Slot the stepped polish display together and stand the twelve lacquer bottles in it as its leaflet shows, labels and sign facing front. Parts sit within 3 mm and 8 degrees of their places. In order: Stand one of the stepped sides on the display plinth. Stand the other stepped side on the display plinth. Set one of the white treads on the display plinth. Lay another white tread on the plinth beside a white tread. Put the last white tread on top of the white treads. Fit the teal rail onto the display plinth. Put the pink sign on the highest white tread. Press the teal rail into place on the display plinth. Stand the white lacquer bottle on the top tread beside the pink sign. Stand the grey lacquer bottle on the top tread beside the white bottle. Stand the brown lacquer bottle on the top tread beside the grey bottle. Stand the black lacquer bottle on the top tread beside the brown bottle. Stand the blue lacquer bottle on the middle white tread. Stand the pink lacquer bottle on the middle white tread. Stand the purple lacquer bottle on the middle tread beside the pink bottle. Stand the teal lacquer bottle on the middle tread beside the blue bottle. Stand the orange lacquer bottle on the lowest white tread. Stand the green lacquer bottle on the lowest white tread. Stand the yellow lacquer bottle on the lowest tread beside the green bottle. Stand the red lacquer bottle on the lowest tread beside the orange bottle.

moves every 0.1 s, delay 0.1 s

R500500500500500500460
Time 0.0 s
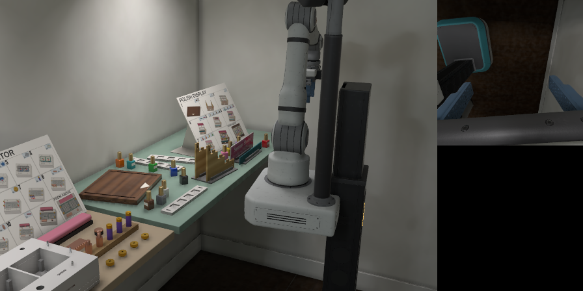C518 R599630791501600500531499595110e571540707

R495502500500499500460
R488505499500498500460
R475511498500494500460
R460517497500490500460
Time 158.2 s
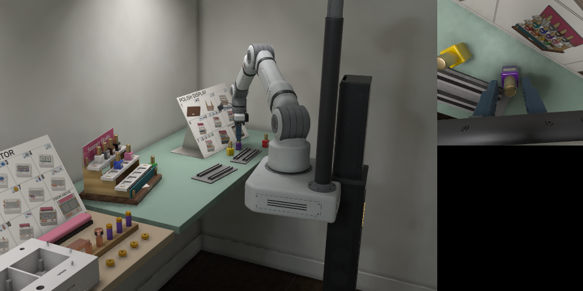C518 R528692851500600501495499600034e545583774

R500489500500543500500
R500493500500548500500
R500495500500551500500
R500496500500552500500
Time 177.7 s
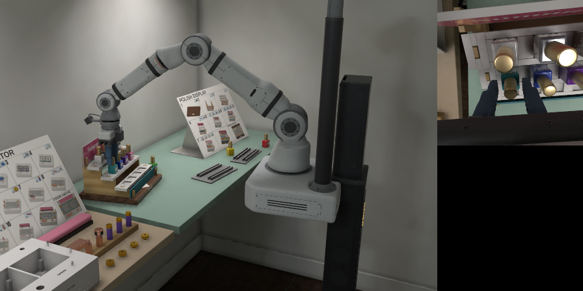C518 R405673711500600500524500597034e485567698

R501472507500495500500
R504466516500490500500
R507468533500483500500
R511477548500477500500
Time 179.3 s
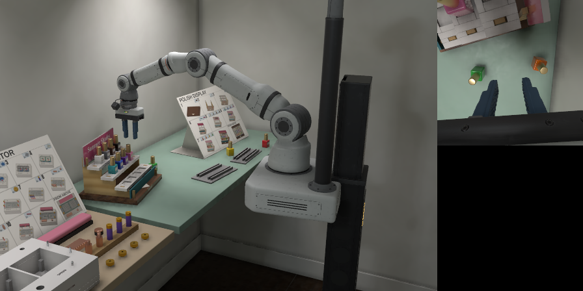C518 R411673782501600500407501536034e486587735

R484530512501490501500
R490520505
R495509501
hold
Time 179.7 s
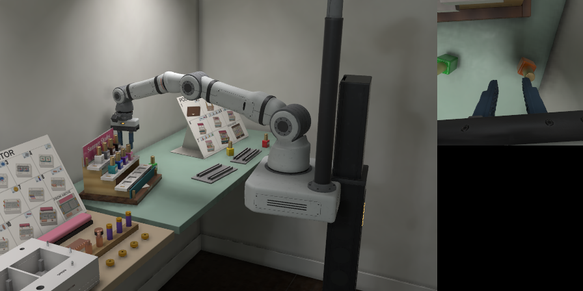C518 R405686789500600500402500520034e482607739

R500500500500500500500
hold
hold
R503498498500505500500
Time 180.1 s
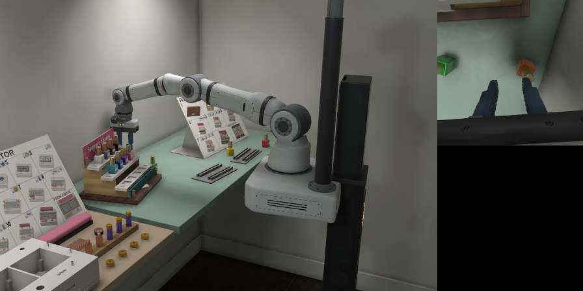C518 R405686789500600501402500520034e481609739

R506496497499512500500
R508493495497526501500
R509493494496538502500
R507492494496546503500
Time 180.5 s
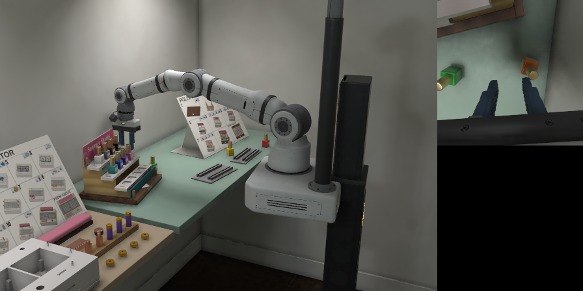C518 R407685788499600498410500543034e482604739

R504491494496548504500
R498493497497549504500
R493496500497550504500
R489499502498550505500
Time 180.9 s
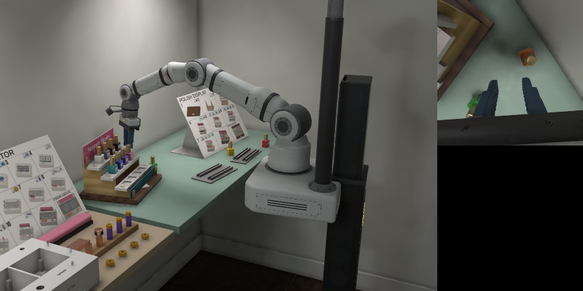C518 R408682786491600497456499590034e486593738

R488500504499550506500
R488501505500549506500
R488503506501549505500
R488505507502546504500
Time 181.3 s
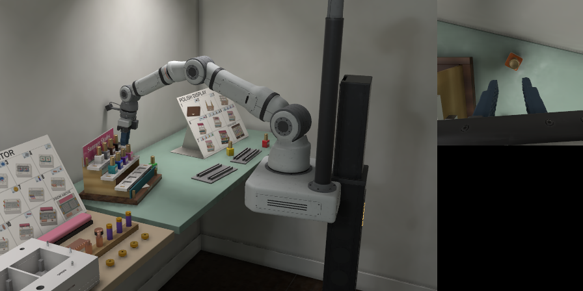C518 R403682787483598505523499597034e486591737

R487506507502541504500
R489507506501526503500
R491509505501511502500
hold
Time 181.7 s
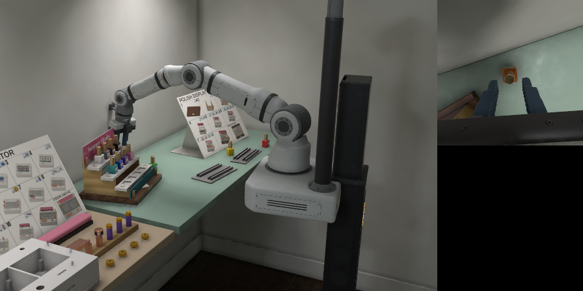C518 R398685790483597515565500576034e483595735

R498502501500500500500
R500499500
hold
hold
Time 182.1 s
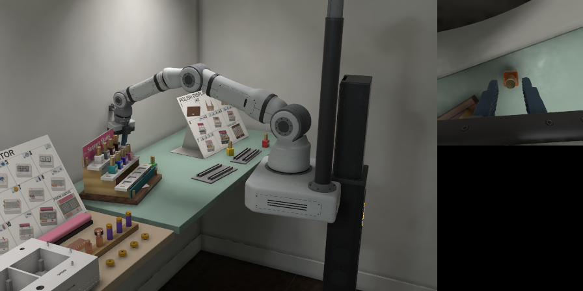C518 R397686791483597515565500576034e482598735

R500503500
R500509500500501500500
R500516500
R500519500500502500500
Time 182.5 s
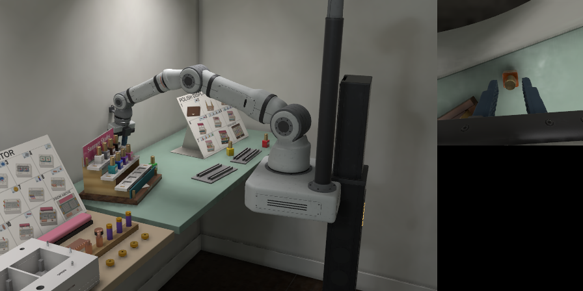C518 R397688791483597515566500575034e482599736

R500517500
R500512500
R500506500
hold
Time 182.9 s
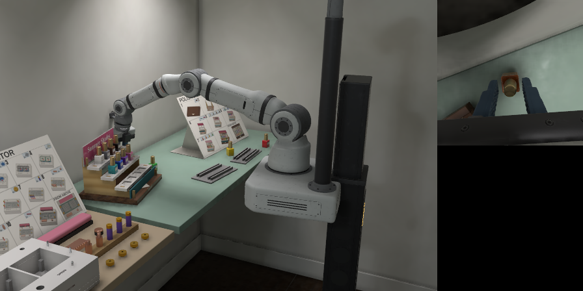C518 R397695791483597515567500574034e481603736

hold
R500500499500500500479
hold
hold
hold
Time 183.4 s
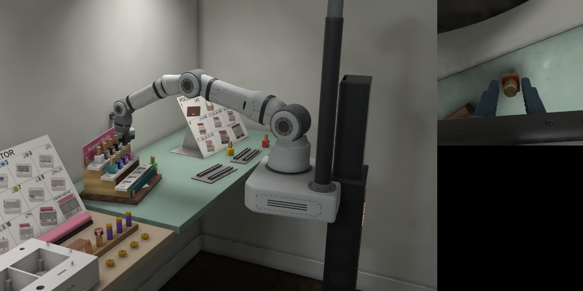C518 R397695790483597515567500574028e481604736

hold
R500499500
hold
R500499500500500500494
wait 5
R501493500
R501484499500501500500
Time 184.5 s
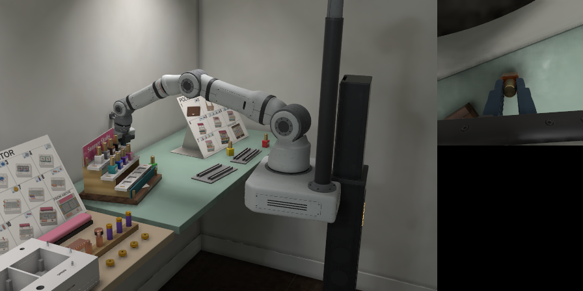C518 R397695790483597515567500574017e481604736

R504469496500505500500
R509458491500509500500
R518452482500513500500
R527454473500515500500
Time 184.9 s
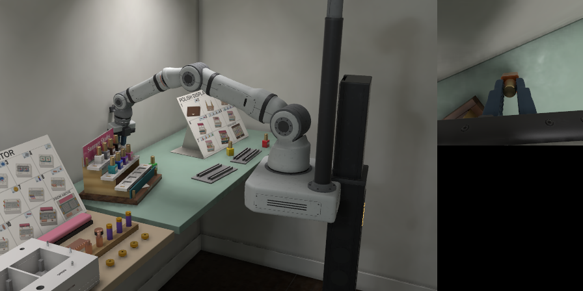C518 R398685789484597516572500570017e483594734

R535462465500518500500
R539470460500519499500
R538477455500521499500
R534480451500522499500
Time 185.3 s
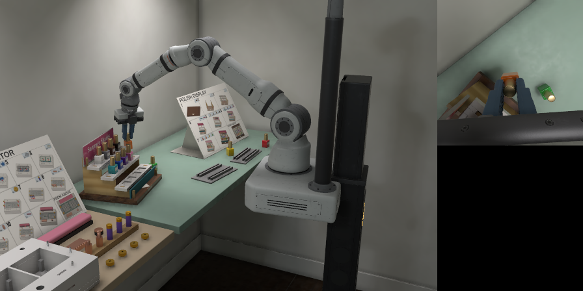C518 R411669776488597520586500551017e491570725

R527480446499522500500
R521480443499522499500
R512480441499522499500
R504482440500522499500
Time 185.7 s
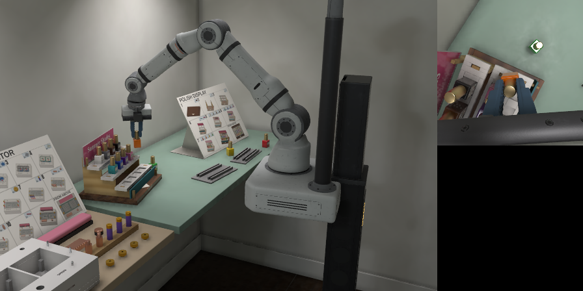C518 R422661755494597522597501524017e499555712

R498488441500520500500
R495498443500518500500
R494515452499516500500
R495532463499515500500
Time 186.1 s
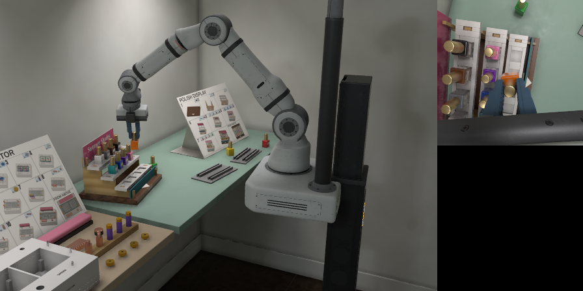C518 R423656732501597523600501496017e500551700

R497544477499512500500
R499546487500510500500
R500536495
R501524499
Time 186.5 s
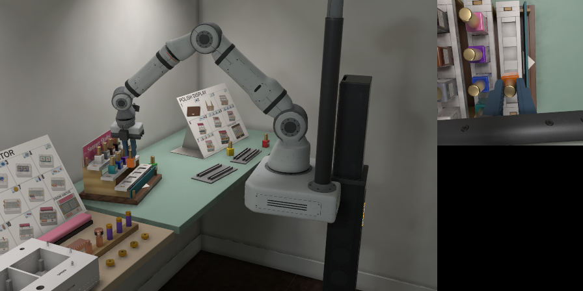C518 R421671720505597522598500478017e492558696

R501510500
R501503500
hold
hold
